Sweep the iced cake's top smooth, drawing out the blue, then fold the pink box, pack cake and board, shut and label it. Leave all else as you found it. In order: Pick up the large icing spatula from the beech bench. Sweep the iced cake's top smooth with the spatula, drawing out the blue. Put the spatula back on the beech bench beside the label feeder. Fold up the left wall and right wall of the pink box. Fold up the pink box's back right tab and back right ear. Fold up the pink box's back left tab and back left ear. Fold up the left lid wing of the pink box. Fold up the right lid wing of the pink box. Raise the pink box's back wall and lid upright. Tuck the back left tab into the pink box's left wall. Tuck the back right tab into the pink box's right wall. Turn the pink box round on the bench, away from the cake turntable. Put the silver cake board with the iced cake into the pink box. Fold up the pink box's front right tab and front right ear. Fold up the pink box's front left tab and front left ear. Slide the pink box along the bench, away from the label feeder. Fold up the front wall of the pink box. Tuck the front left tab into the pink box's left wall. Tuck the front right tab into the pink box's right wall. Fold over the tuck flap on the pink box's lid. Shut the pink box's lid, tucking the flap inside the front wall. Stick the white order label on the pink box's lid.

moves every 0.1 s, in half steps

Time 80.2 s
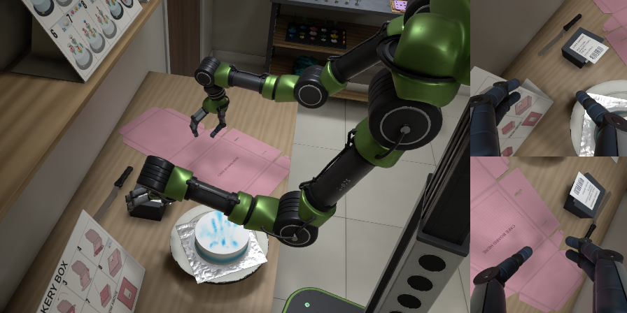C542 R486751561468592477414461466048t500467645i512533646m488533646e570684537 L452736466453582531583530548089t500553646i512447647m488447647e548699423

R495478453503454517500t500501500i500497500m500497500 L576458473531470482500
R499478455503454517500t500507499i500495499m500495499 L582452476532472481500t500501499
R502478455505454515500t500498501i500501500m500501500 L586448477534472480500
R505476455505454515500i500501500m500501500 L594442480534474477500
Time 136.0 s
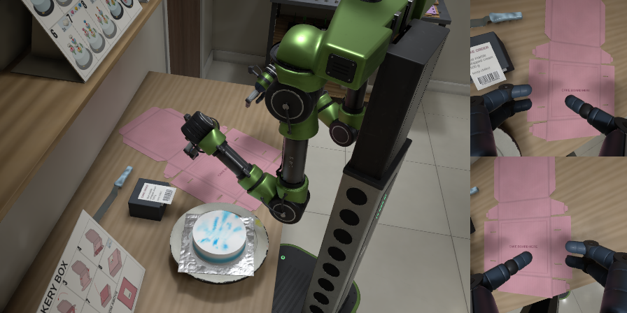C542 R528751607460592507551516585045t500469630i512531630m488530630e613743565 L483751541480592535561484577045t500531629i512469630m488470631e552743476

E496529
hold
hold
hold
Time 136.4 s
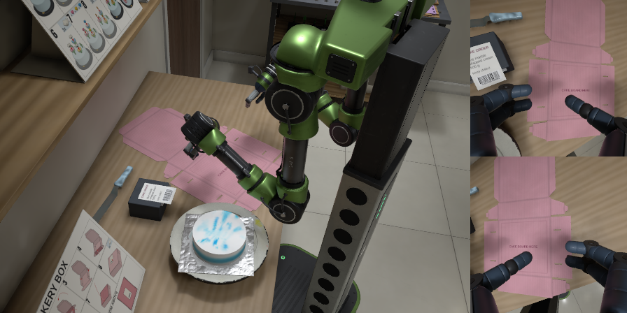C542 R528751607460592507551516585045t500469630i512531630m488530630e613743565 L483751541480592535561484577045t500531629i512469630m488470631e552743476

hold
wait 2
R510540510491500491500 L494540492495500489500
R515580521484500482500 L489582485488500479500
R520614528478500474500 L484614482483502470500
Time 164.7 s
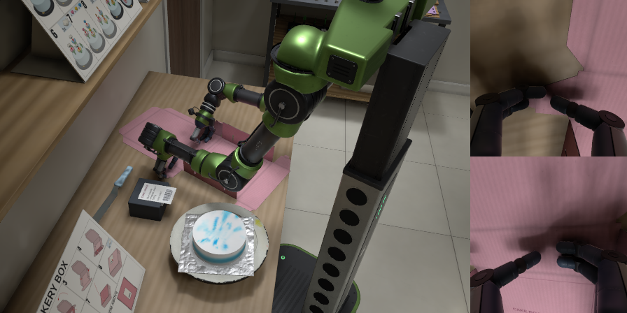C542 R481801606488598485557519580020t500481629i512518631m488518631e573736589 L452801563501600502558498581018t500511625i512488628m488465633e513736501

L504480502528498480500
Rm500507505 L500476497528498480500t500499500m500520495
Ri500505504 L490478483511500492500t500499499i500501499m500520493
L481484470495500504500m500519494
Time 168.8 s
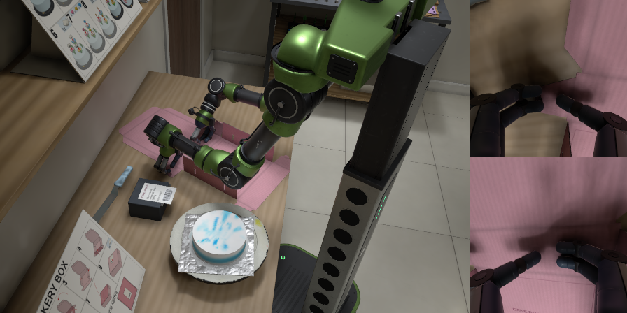C542 R481801606488598485557519580020t500481629i512518630m488518630e573736589 L453801565494599492557510582017t500519629i512482630m488487629e515736503

L507512507521500485500m500499501
L505512504515500489500m500498501
Ri500506506m500509507 Lm500497501
L503510500502500496500t500507504m500497501
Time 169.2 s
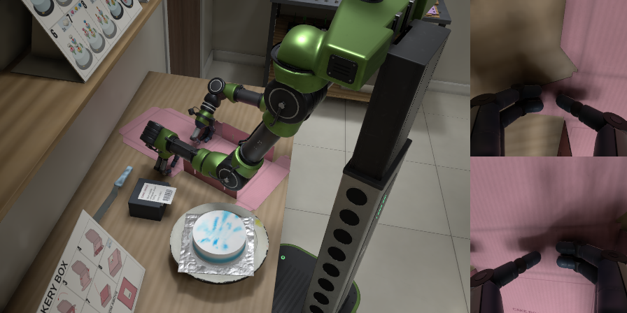C542 R481801606488598485557519580020t500481629i512518631m488518631e573736589 L453801565499600500557500582017t500519629i512482630m488486630e514736502

Lm500496501
Ri500506505 Lm500496501
hold
Rm500509506 Lm500497501
hold
Lm500497501
hold
Ri500507504m500510505
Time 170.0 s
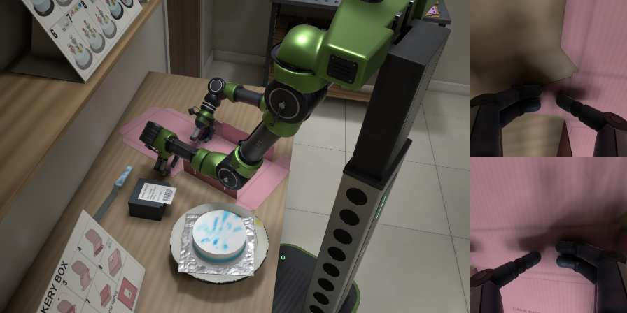C542 R481801606488598485557519580020t500481629i512518631m488518631e573736589 L453801565500600501557499582020t500519629i512482630m488482630e513736502

Lm500498502
hold
L503508500502500499500
Ri500506504m500509505 L502500499508500494500t500507504
L499490496518500487500t500507504
L497482492524500482500
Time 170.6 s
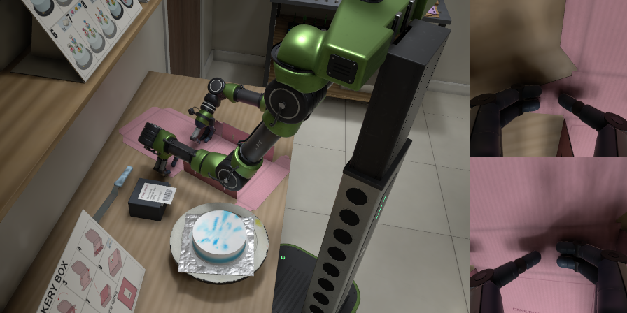C542 R481801606488598485557519580020t500481629i512518631m488518631e573736589 L453801565503600505557494582025t500524632i512482630m488481631e513736501

L493476487524500482500t500501500
L484478475510500493500t500495497m500501500
L473484463494500505500t500494496m500501499
L477492468489500508500t500495497m500502499
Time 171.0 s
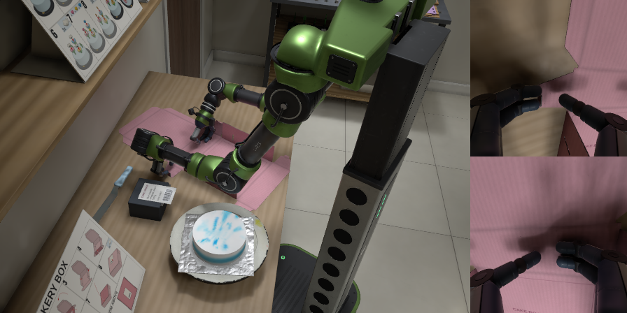C542 R481801606488598485557519580020t500481629i512518630m488518630e573736589 L451797562508599513557485581023t500522631i512482630m488481632e511736499

Lm500501499
hold
L499500498t500499500
L500500500498500501500
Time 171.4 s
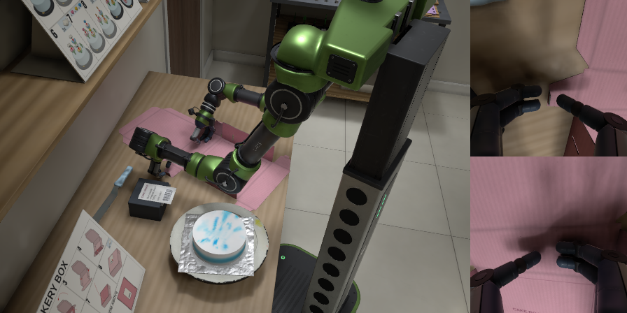C542 R481801606488598485557519580020t500481629i512518630m488518630e573736589 L449797559506599509557489581020t500520630i512482630m488482631e511736498

hold
hold
hold
L505516504497500502500
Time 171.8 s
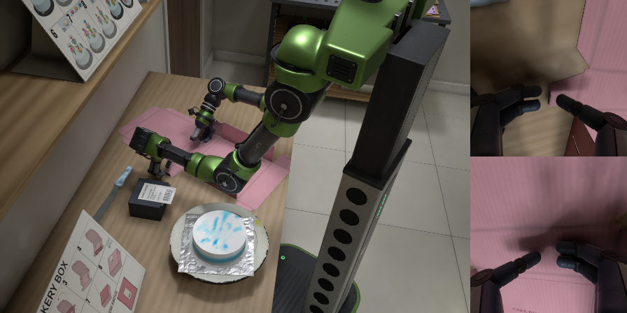C542 R481801606488598485557519580020t500481629i512518630m488518630e573736589 L449797559505599509557490582020t500519630i512482630m488482631e511736498

L512530506494500505500
L512534506
L510528507
Rm500510506 L510518510500500500500
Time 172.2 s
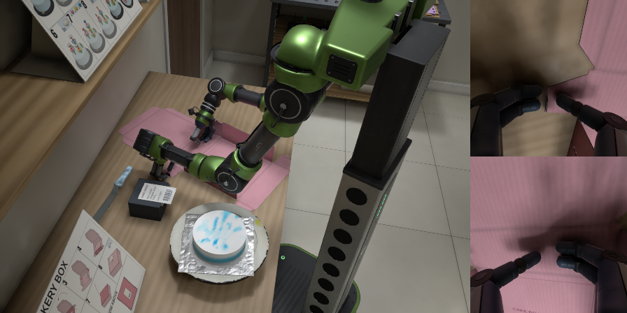C542 R481801606488598485557519580020t500481629i512518630m488518630e573736589 L451802560503600506557493582019t500518629i512482630m488482631e512736499

L511510515503500498500
L512506516505500496500
L512506516505500496500t500503501
L512504513505500496500t500503502
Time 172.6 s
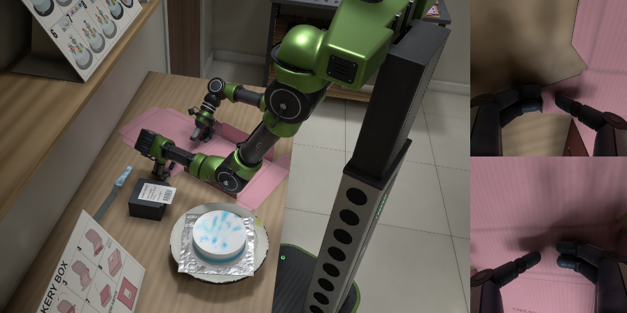C542 R481801606488598485557519580020t500481629i512518630m488518630e573736589 L452802562505600508557491582020t500518629i512481630m488481630e513736499

L509500509505500496500t500503502
Rm500509506 L507494507507500493500
L505484504510500490500t500500499i500503500m500503500
L505474504513500491500t500499499
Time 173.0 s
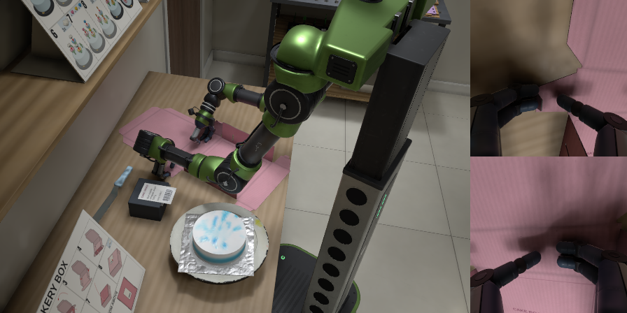C542 R481801606489598485557519580020t500481629i512518630m488518630e573736589 L453800563508599513557485581024t500520630i512479632m488478632e512736499

L506464505511500492500i500505499m500505499
Ri500505505 L510458510508500494500i500506498m500506498
L513456518m500507498
L518458524i500506498m500507498
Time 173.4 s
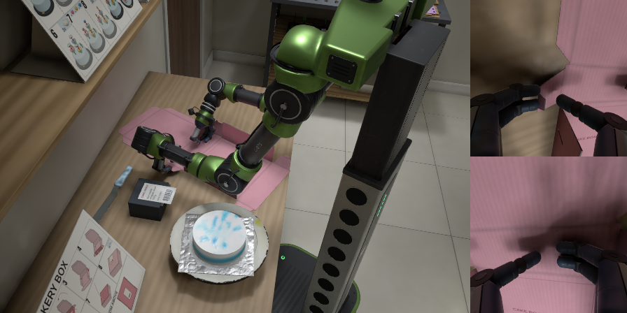C542 R481801606488598485557519580020t500481629i512518631m488518631e573736589 L454793564511598517556480580021t500519629i512481631m488481631e512737498

L522466531i500506498
L526482536
L529496540
L533506545i500501500
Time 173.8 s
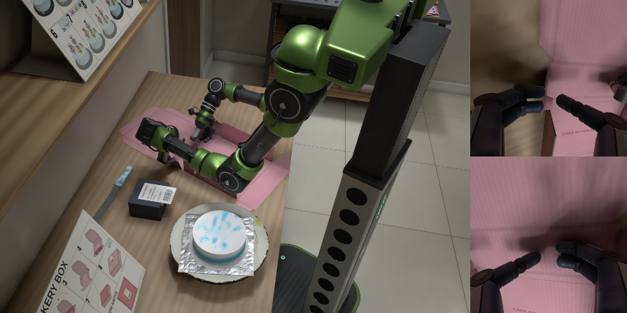C542 R481801606488598485557519580020t500481629i512518631m488518631e573736589 L458789570511598517556480580015t500519629i512487628m488487627e514737500

L534512547i500498502m500499502
L533518545i500496503m500496503
L527518537i500494504m500494505
L514490519i500495502m500493504
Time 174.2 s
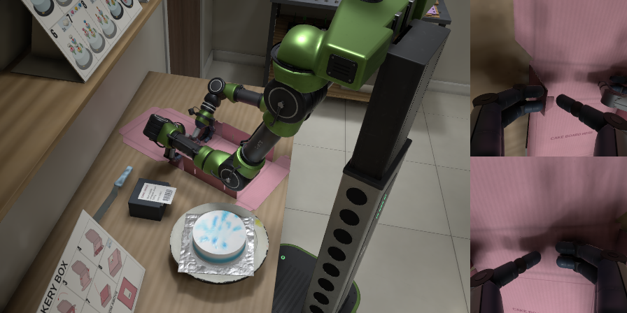C542 R481801606488598485557519580020t500481629i512518631m488518630e573736589 L463791577511598517556480580018t500519629i512484630m488484630e515737502

L499456498i500497501
L485430476m500497501
L477424465
L479442471m500500499
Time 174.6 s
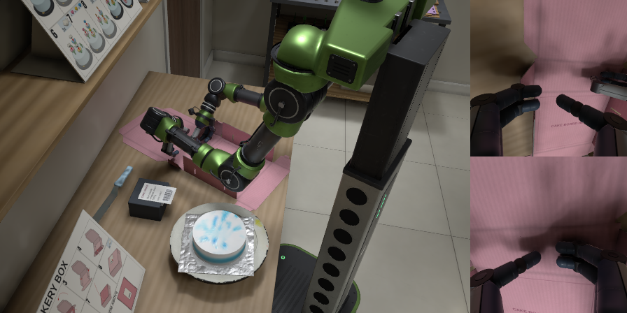C542 R481801606488598485557519580020t500481629i512518631m488518630e573736589 L461781574511598517556480580020t500519629i512482631m488481632e515737501

Lm500501499
L495490494
hold
Ri500506505
hold
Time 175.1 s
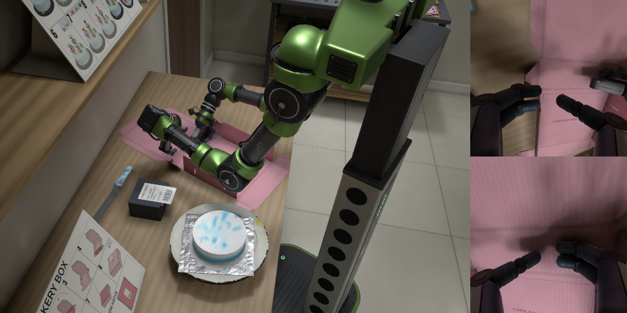C542 R481801606488598485557519580020t500481629i512518631m488518630e573736589 L460778572511598517556480580020t500519629i512482631m488482631e514737500

R500500503t500492500i500516504m500520505 L492492506t500508500i500491500m500492500
R492464516503500500500t500488500i500521503m500525504 L477480516t500513500i500487500m500488500
R484426529507500500500i500523502m500527503 L464468526498500501500
R479396535510500500500t500493500i500514499m500518500 L456464532t500507500
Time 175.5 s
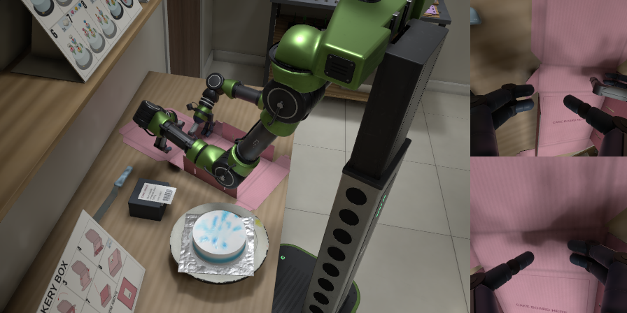C542 R479794609489598487557517581051t500470629i512537634m488540635e572736589 L455775575511598516556480580042t500530629i512471631m488471631e511735502

R475382538513500501500i500499497m500497497 L453472531
R471382538513500501500i500493497m500489496 L449490529498500501500
R455410540513500501500i500492498m500488497 L449510525
R432456542512500499500 L449530522497500502500
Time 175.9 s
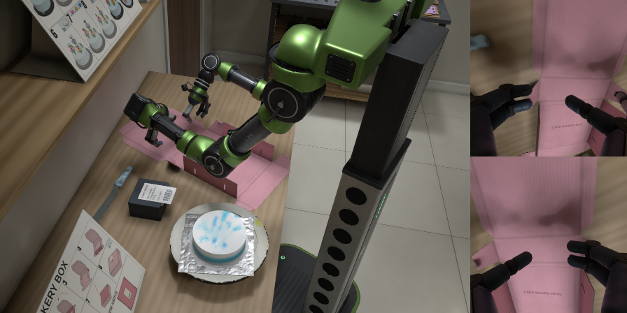C542 R473777615488599494557512582047t500468629i512532631m488533631e567733592 L447774580511598516556481580045t500532629i512469631m488470631e503730508

R413504543512500499500 L452542520
R406540541514500499500 L454548518
R423546531i500499500m500499500 L465540513500500503500
R456532517 L480524507
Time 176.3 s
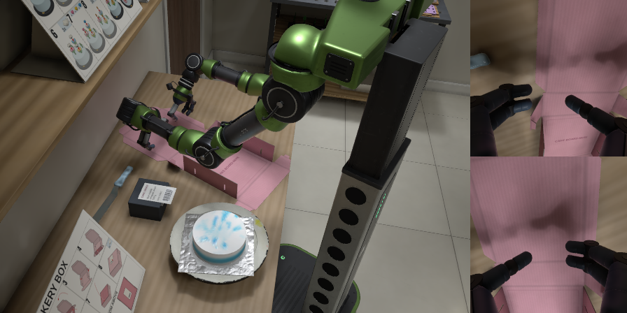C542 R458782622489599500557506582045t500468629i512531631m488531631e553723597 L439782583511598514556482581045t500532629i512469631m488470631e496725512

hold
hold
L503498498
hold
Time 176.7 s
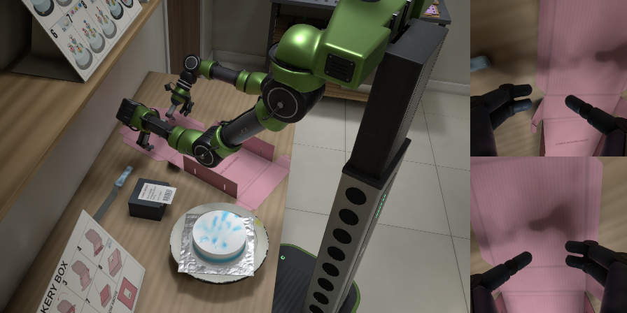C542 R457783623489599501557505582045t500468629i512531631m488531631e551721598 L439782583510598514557483581045t500532629i512469631m488470631e496724513

R500500500
hold
hold
hold
R504498499
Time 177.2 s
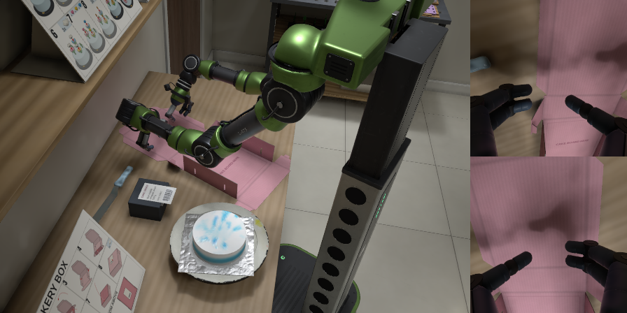C542 R457783623489599501557506582045t500468629i512531631m488531631e551721598 L439782583510598514557483581045t500532629i512469631m488470631e495724513

R504496499 L505496496
hold
hold
hold
R504500499 L503500500
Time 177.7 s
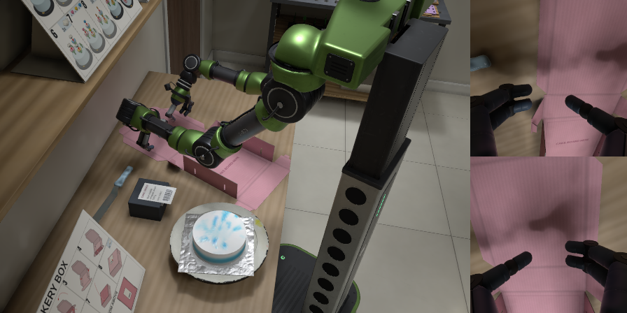C542 R457783623489599501557506582045t500468629i512531631m488531631e551721598 L439782583510598514557483581045t500532629i512469631m488470631e496724512

R504510499e497508502 L503508500e495506504
R503524500e496522501 L503524500e495522504
R502538499e496536501 L502538499e497536502
R502540499e496540501 L502540499e497540502
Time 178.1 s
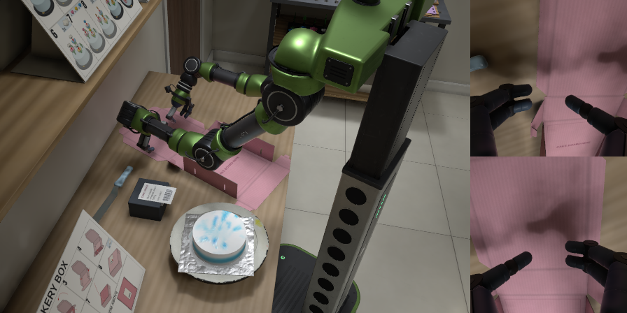C542 R457787623489599501557506582045t500468629i512531631m488531631e551724598 L439785583510598514557483581045t500532629i512469631m488470631e496727512

R502530499e496530501 L502530499e497530502
hold
hold
hold
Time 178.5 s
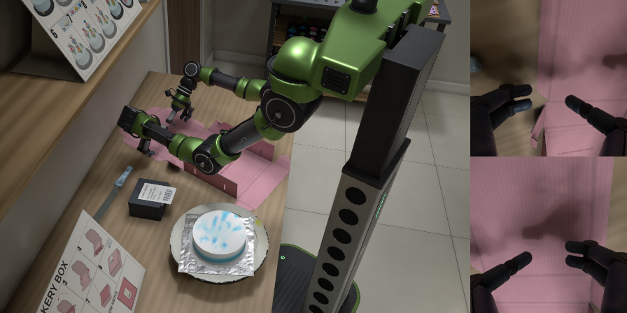C542 R457790623489599501557505582045t500468629i512531631m488531631e552729598 L439789583510598514557483581045t500532629i512469631m488470631e496732512

hold
hold
hold
R502536499 L501532502503500498500
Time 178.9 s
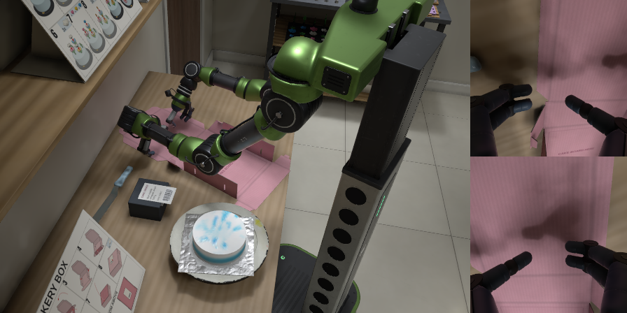C542 R457791623489599501557506582045t500468629i512531631m488531631e552729598 L439790583510598514557483581045t500532629i512469631m488470631e496732512

R502570499503500500500 L502562503505500496500
R503582500 L502572503505500496500
R503568500 L504558505
R503542500 L506532505
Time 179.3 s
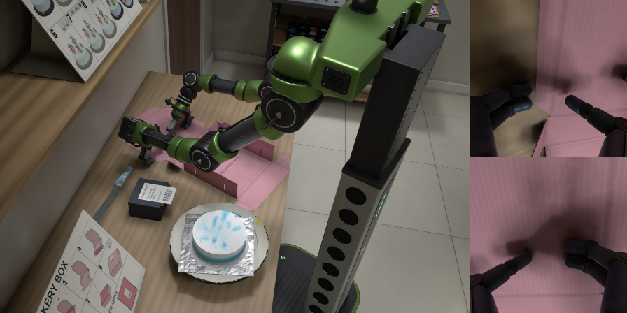C542 R457802623489599502557505582044t500469629i512530630m488529628e549727599 L439800584512598517556480580045t500532629i512469631m488470631e494730513

L510514510
Rm500502503 L511506512
Rt500500501 L509506513
Rm500502504 L508504511m500499500
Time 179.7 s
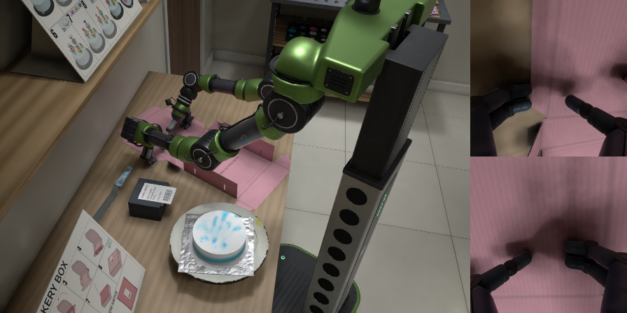C542 R457802623488599503557504582044t500468628i512530630m488529628e548725600 L440801585511598517556480580046t500532629i512469630m488469630e493729515

Rt500500502i500501502m500503505 L506504508502500499500
L505502506505500496500
Rm500503506 L504500505508500494500i500502500m500502500
Rm500503506 L502496503516500488500
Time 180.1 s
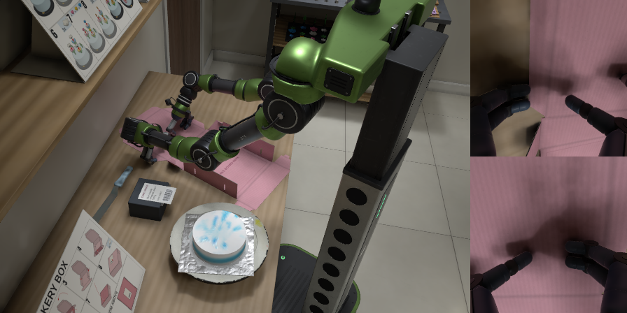C542 R457802623488599503557504582044t500469629i512531630m488530628e548725600 L441800585513597519556477580047t500532629i512467630m488467630e493729514

Rm500504506 L502490503523502484500i500503500m500503500
L502486503528502480500i500504500m500504500
Rt500499502m500504507 L502484503529500479500i500505500m500505500
Rm500505507 L502484503524500482500i500506500
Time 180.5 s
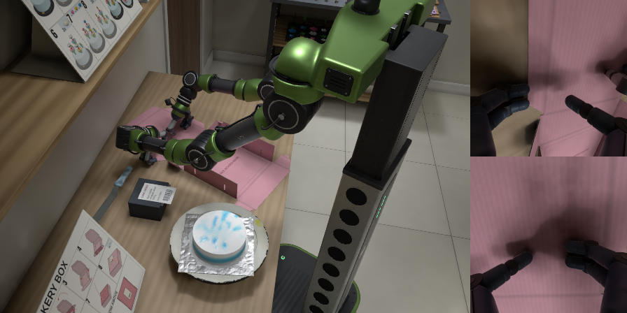C542 R457802623489599503557504582044t500469629i512531631m488530629e548725600 L441798585522592533553460575049t500532629i512466632m488466631e490728513

L504484505518500487500i500507499m500507499
Ri500500501m500505507 L506486508i500508499m500508499
L507488510i500509498m500509498
Rt500498501m500505507 L508490511503500498500
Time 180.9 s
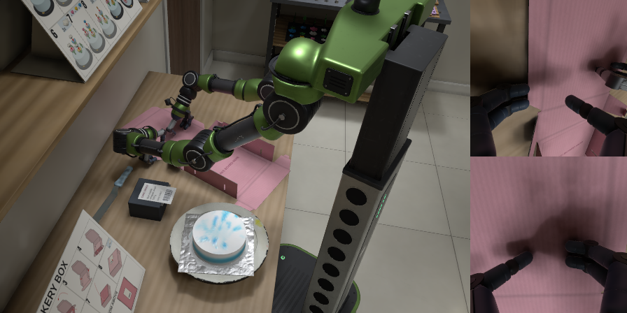C542 R457801623489599503557504582044t500469630i512531631m488530629e548725600 L441796585526589538551454573049t500532629i512466632m488466632e488727512

Rm500506507 L511492515502500499500i500510497m500510497
L514496519495502504500i500511497m500511497
Rt500497501 L518500524489502508500i500511497m500511497
Ri500499500m500506508 L521504529482500513500i500511498m500511498
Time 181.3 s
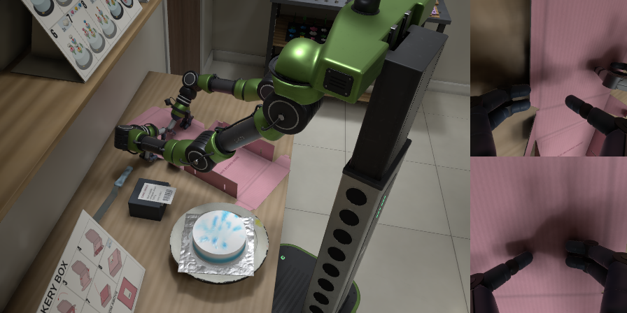C542 R457801623489599503557503582044t500469630i512531631m488530629e548725600 L441795586523591534552459575046t500532629i512469630m488468629e490728512

Rm500506508 L523510532476500515500
Rm500506508 L527514537473500517500m500509500
L527520537473500517500m500505502
Rm500507508 L523520532481500514500i500499503m500499503
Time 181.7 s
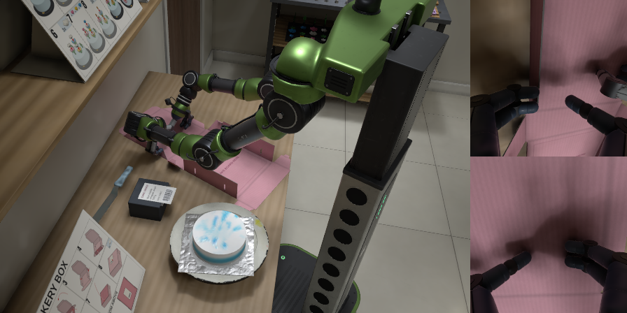C542 R457801624489599503557504582045t500467630i512530631m488529630e548725600 L445796592514597520555476580035t500532629i512480627m488480627e495729516

Rm500508508 L520514528i500495504m500495504
Rm500509508 L518512521i500493504m500493504
Rm500510508 L516514518i500493504m500493504
Rt500501500m500510508 L513520515i500493503m500493503
